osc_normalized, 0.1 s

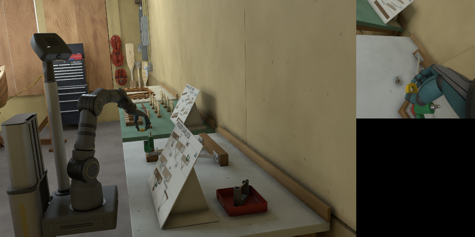R 318 404 150, 0 0 -100, 98 20 0, 23, tips 13 21 104, 18 57 105, 3 57 105. Base. Camera 288 -1410 587, 12 97 -21, 99 -13 -6

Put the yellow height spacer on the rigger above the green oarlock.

[0.032, -0.072, 0.082, 0.001, -0.001, -0.101, 0.78, 0.000, 0.000, 0.000, 0.000, 0.000, 0.000, 0.000, 0.000, 0.000, 0.000, 0.000, 0.000]
